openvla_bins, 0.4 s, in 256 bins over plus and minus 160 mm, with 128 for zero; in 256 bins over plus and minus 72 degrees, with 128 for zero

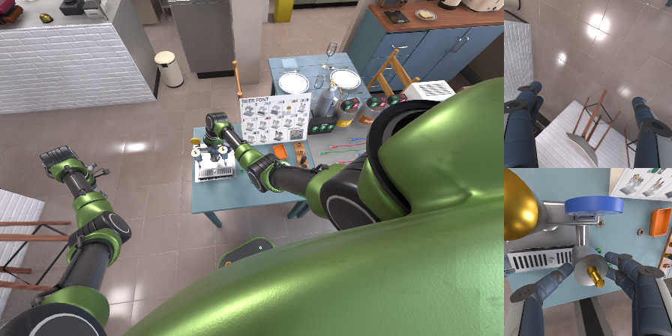R -156 -90 1001, 26 39 88, 94 -30 -15, 44, tips 0 -30 144, 12 32 148, -12 28 147. L -689 59 834, -35 10 93, 36 93 3, 126, tips 0 75 145, 12 -74 147, -12 -74 147. Base. Head -27 63. Camera 1816, 0 -45 -89

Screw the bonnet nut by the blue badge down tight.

128 128 128 128 128 128 117 128 123 129 128 130 128 128 135 128 128 128 128 128 128 128 255 128 128 128 128 128 128 128 128 128 128 128 128 128 128
